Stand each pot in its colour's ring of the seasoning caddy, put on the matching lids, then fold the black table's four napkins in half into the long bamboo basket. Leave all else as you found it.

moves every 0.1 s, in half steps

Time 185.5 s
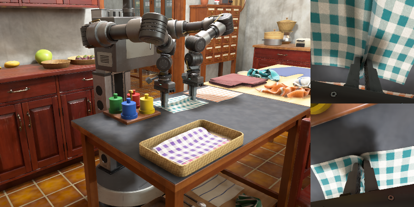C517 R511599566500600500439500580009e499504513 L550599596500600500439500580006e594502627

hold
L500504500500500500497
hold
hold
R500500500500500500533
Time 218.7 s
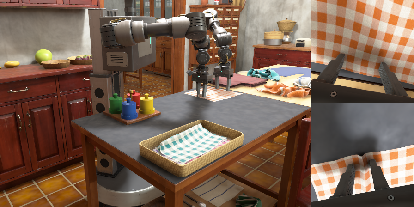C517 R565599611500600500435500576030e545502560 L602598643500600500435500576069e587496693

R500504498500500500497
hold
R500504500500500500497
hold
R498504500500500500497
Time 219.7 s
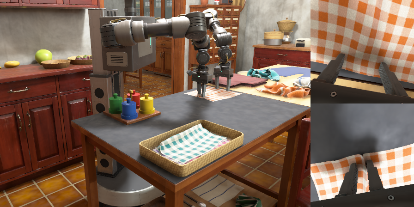C517 R565599611500600500435500576019e545502560 L602598643500600500435500576069e587496693

R500504500500500500497
hold
R498504500500500500497
hold
R500504500500500500497
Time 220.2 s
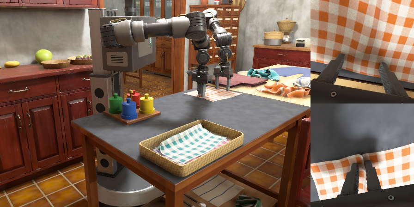C517 R565599611500600500435500576014e545502560 L602598643500600500435500576069e587496693

hold
R500504500500500500497
hold
R500504500500500500497
hold
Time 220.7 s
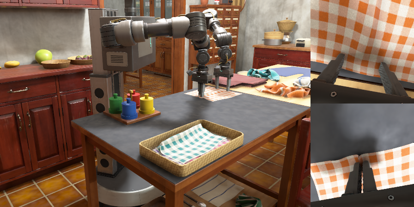C517 R565599611500600500435500576005e545502560 L602598643500600500435500576069e587496693

R500504498500500500497
hold
hold
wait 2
R500504496500500500507 L500504500
L500506500
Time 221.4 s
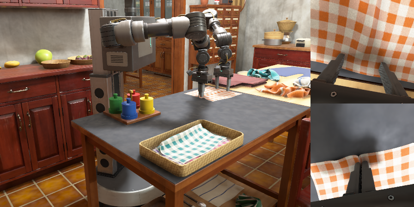C517 R565599611500600500435500576002e545502560 L602598643500600500435500576069e587496693

L500508500
L498508500
hold
hold
L500504500500500500497
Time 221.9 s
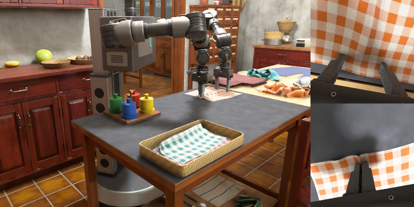C517 R565599611500600500435500576002e545502560 L602599643500600500435500576068e588496692

hold
hold
L500504498500500500497
hold
L500504498500500500497
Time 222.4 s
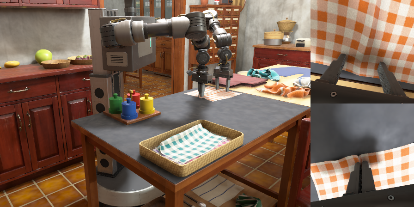C517 R565599611500600500435500576002e545502560 L602599643500600500435500576061e588496692

hold
L500504500500500500497
hold
L500504500500500502497
hold
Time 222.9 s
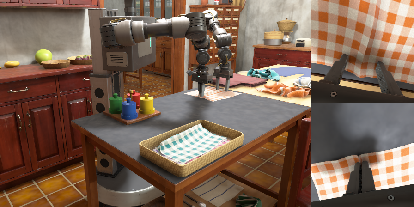C517 R565599611500600501435500576002e545502560 L602599643500600500435500576056e588496692

L500504498500500500497
hold
L500504500500500500497
hold
L500504500500500500497
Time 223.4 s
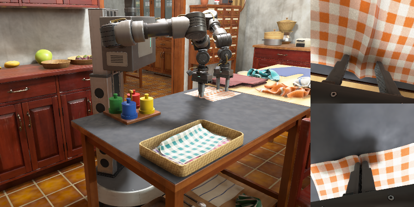C517 R565599611500600501435500576002e545502560 L602599643500600500435500576049e588497692

hold
L500504500500500500497
hold
L500504498500500500497
hold
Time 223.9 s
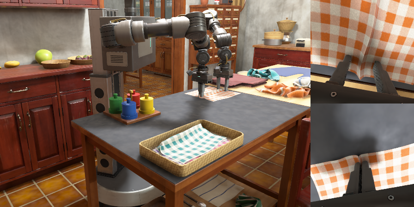C517 R565599611500600500435500576002e545502560 L602599643500600500435500576045e588497692

L500504498500500500497
hold
L500504500500500502497
hold
L500504500500500500497
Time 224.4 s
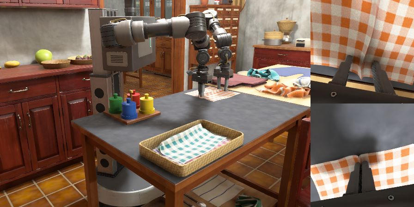C517 R565599611500600501435500576002e545502560 L602599643500600500435500576037e588497692

hold
L500504500500500500497
hold
L500504500500500500497
hold
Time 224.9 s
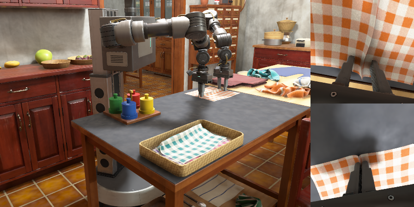C517 R565599611500600500435500576002e545502560 L602599643500600500435500576032e588497692

L500504500500500500497
hold
L500504498500500502497
hold
L500504500500500500497
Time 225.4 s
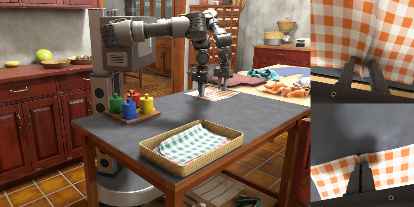C517 R565599611500600500435500576002e545502560 L602599643500600500435500576025e588497692

L500504500
L500504500500500500497
hold
L500504500500502500497
hold
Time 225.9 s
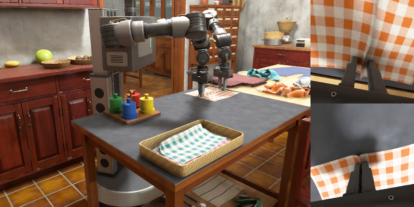C517 R565599611500600500435500576002e545502560 L602599643500600500435500576020e588497692

L500504500500500500497
hold
L500504500500500502497
hold
L500504500500500500497
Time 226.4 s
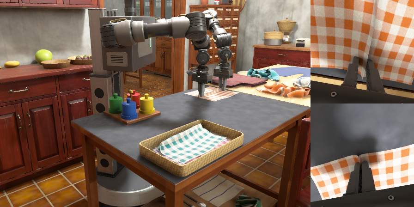C517 R565599611500600501435500576002e545502560 L602599643500600500435500576013e588497692

hold
L500504500502500500497
hold
L500504500500500500497
hold
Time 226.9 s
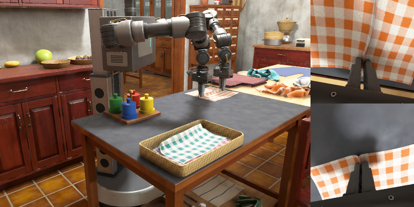C517 R565599611500600501435500576002e545502560 L602599643500600500435500576007e588497692

L500504500500500500497
hold
hold
R500500498 L502500498
R500494498 L502494498
R500482498 L500480498
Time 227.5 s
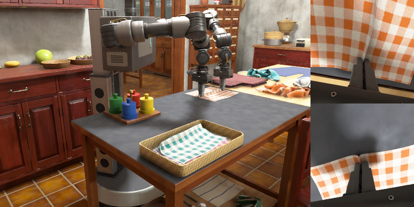C517 R565599611500600500435500576002e545502560 L602599643500600500435500576002e588496692

R500468500 L498466500
R498454500 L498454500
R498446500 L500446502e491460507
R500440498 L502440498e489456507
R502440496 L502438496e488456503
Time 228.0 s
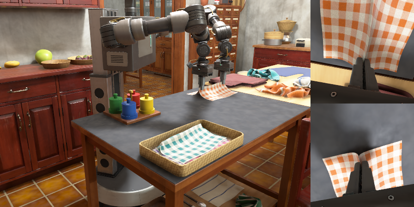C517 R565588610500600500435500576002e544494558 L602587643501600500435500576002e586488694

R505440492 L503438492500498500500e488460503
R509438487498498500500 L505436489498496500500e488460503
R512440479496496498500 L508438485496496498500e488464503
R515444475494494495500e482448496 L510442483494494495500e488466501
R517446474494494495500e478438500 L510448481496494496500
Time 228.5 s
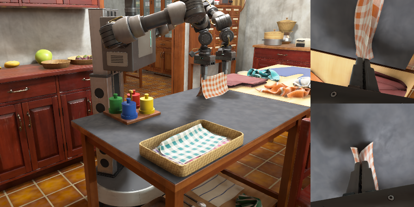C517 R567573607502600498433503575002e540483556 L604572640502600498433503574002e583479695

R519446472494494495500e476436501 L510452479496494498500
R522450466496494496500 L511454473496496498500
R524454462496494496500 L514454467494494495500
R527462457494492495500 L514458459495488491500
R529468455495488493500 L517464454493480489500
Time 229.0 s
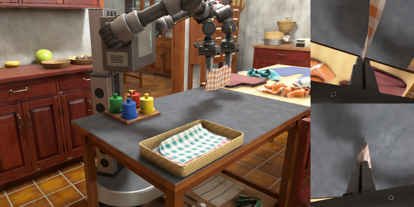C517 R573561598506600494429508570002e535471554 L607561633506600494429509570002e580473691

R533476451493484491500 L518472450491476487500
R536482448493482489500 L516480449491476487500
R536488448495482489500 L513486455493480489500
R536490446495482491500 L510488461495484491500
R536490446495482491500 L512490463497484492500
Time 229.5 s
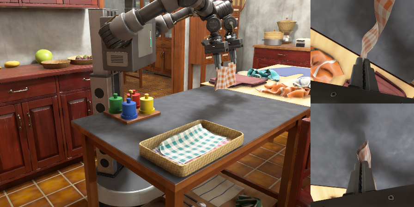C517 R582556585515599491421517558002e532467548 L611555621517598491418520554002e579471684

R536490448495484491500 L510490465497486492500
R536490448495484489500 L510490465495486491500
R536490446495484489500 L510490465495486491500
R536488446495482491500 L510492467495484491500
R536488446495482491500 L510492465495484491500
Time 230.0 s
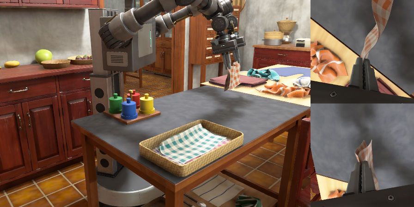C517 R591554572524597490415526545002e530466541 L614553612526596490414527543002e578471676

R536490446495484491500 L510490465495484491500
R536490448495484489500 L510490465495486491500
R536490448495484489500 L508490467495486491500
R536488450495484489500 L508490467497486492500
R534488449495484491500 L510490467497486492500e486496460
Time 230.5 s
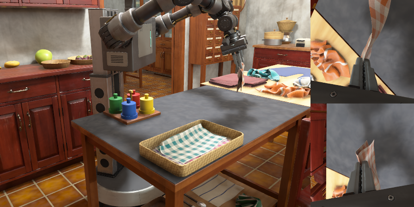C517 R601551559533594490411534531002e527467535 L616550604534594490411535530002e577472667

R531490451495484491500 L509492469497486494500e486496462
R527492457497486494500 L507492473495488493500
R524494468497490494500 L504494478497490494500
R516496480498494496500 L504496486498494496500
R509496487498496498500 L503498492498496498500
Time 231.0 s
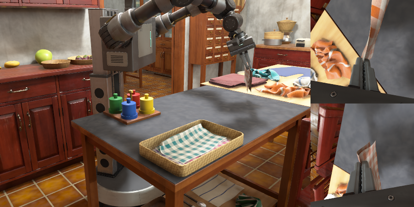C517 R607549549539592491411540521002e526468530 L618549597539592491411540521002e574471660

hold
hold
hold
L500498500
hold
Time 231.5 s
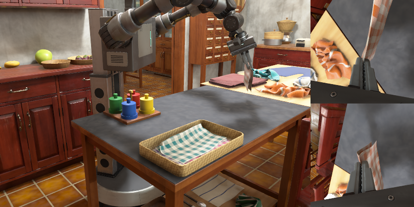C517 R608549549539592491411540520002e526468530 L618549597540591491411541520002e574471660

hold
R500500502
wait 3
L500500500
hold
hold
B500500497
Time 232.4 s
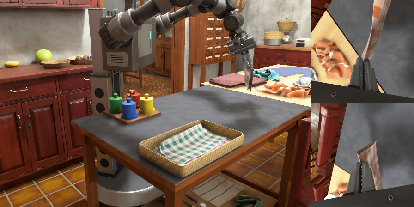C517 R608549549539592491411540520002e526468530 L618549597540591491411541520002e574471660

B500500488
B500500475
R498498496 B500500462
R497498494 L497500494502500500500 B500500451
B500500442
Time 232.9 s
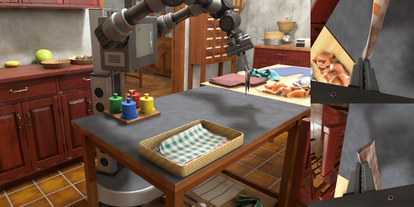C517 R598549534538592487413540529002e515468524 L614549581538591487413541528002e576471648

R498500498 B500500434
R498500500 B500500427
R498500500 L498498500 B500500421
L498498498 B500500419
B500500418
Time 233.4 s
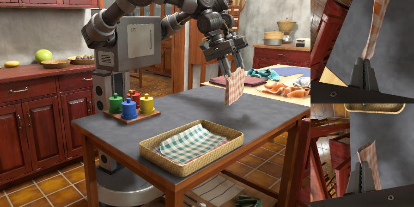C517 R567549500534592478424540550002e484468512 L594549541534592478424540550002e575472615

B500500419
B500500420
B500500426
B500500432
B500500441
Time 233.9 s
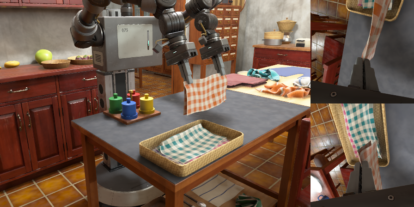C517 R526549475526592470440540569002e449468509 L563549507527592470440540569002e565472584

B500500450
L502500502 B500500461
R504498502 L504500502 B500500471
L504500502 B500500484
R506500503 L506500505
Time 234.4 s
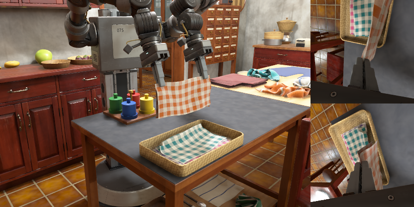C517 R505549467522592467450540576002e433468511 L546549494523591467450540576002e557472570

hold
hold
hold
hold
hold
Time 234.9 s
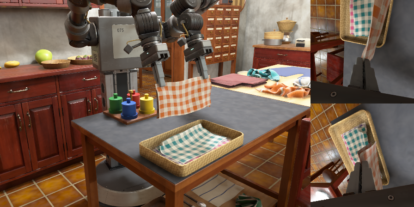C517 R505549467522592466450540577002e433468511 L546549494523591466450540576002e558472570

R502500496 L502500498
R505502490498498500500 L505502492498498498500
R508504481496498498500 L506504485496498498500
R511506471494498495500 L507506477494498495500
R514508459493496493500 L510506467492496495500
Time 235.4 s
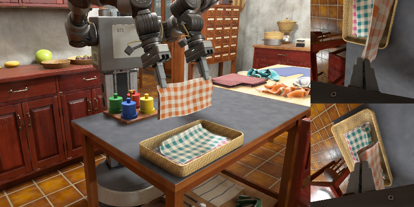C517 R507550464524591465449542575002e434469510 L547549492525590465449543575002e557473569

R517508452491494493500 L512508461491496493500
R520508446489494493500 L515508457491496493500
R522508444489494493500 L513510457491496493500
R522508446489494491500 L515508457489494493500
R522510446489494491500e504542484 L515508455489494493500
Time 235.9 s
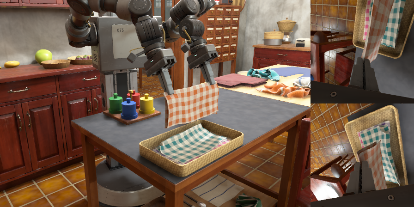C517 R512552451531586459449551569002e437476508 L551552481531586459449551569002e551478565

R520510446489496491500e506544485 L515508455491494493500
R520512444489496493500 L515508455489494493500
R520510444487494491500 L517510454487494491500
R522514448487492491500 L517514452487494491500
R519520452487494491500 L517522454487494491500
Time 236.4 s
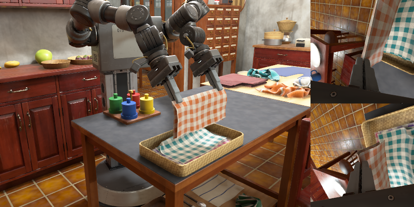C517 R517555437540579453450562561002e440486505 L555554470539579453450561561002e543486559

R517530456491496493500 L515530457489494493500e476562479
R516540466 L514542465e480568482
R515544475 L513546475e481562486
R510542485 L510542485498500498500e489550491
R505534492 L505536492
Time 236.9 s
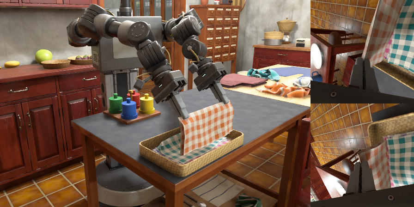C517 R521564429543576451450565557002e446498505 L558564462543576451450565557002e538501555

R500524496 L502526496
R500514498 L500516498
R502506500
L500502500
hold
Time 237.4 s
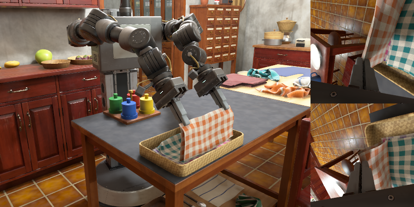C517 R522568428543576451450565557002e447501505 L559568461543575450451566557002e537504555

hold
hold
hold
hold
R498498500
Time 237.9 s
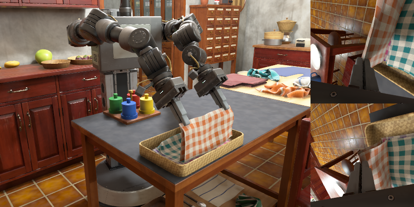C517 R522568429543576451451565557002e447501505 L559568461543575450451566557002e537504555

hold
hold
hold
hold
hold
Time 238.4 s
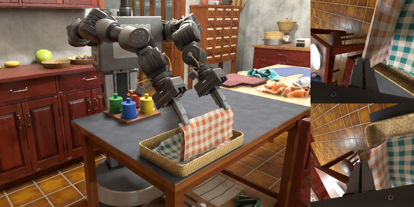C517 R521568428543576451451565557002e447501505 L559568461543575450450566557002e537504555

hold
hold
hold
hold
hold
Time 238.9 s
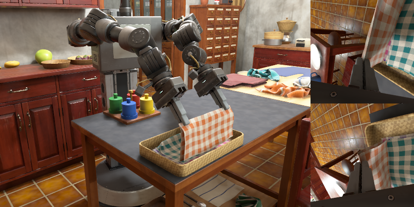C517 R521568428543576451451565557002e447501505 L559568461543575450450566557002e537504555

hold
hold
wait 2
R496502504 L498502504
R493504507500500502500 L495504510502500502500
R486508515502500504500 L488508515504500504500
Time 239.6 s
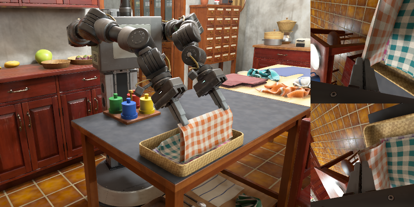C517 R521569429543576451450565557002e446500505 L558569462543576451450565557002e538504555

R484512520506500505500 L484510520506500505500
R481516524506500505500 L481514524506500505500
R479520524506500505500 L481518524506500505500
R481522522507500507500 L481522522508500505500
R484524520507500507500 L481524522509500507500
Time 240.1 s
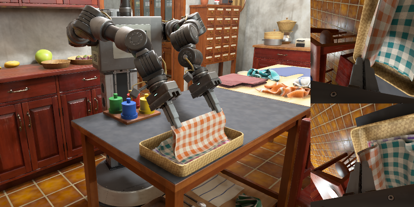C517 R516573435539580455447560560002e442498503 L553573467539580455447560560002e541503556

R484526520507500507500e490510495 L484526520509500507500
R482528520507500507500e489516493 L486528521507500507500
R482526518509500507500 L484528520507500507500
R484526518507500507500 L484526520507500507500
R484524520507500507500 L484524520507500507500
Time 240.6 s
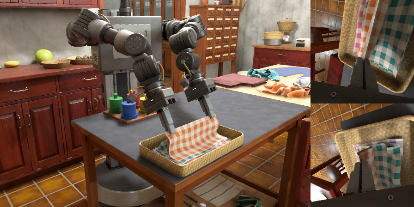C517 R512580440534585460444553564002e440501502 L549580472534585461444552564002e543505556

R483526522507500507500 L484524520508500505500
R482526520507500507500 L484526520508500505500
R482526520507500507500 L482526520509500507500
R484526520509500507500 L484524520509500507500
R484522518508500505500 L484522518507500507500
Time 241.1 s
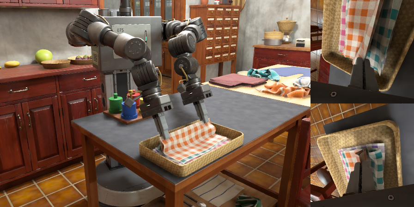C517 R507586445529589466441545567002e439502502 L545586477529590467441544568002e543508556

R488518515506500505500 L488518515506500505500
R491512509504500502500 L493512509
L495506506
hold
hold
hold
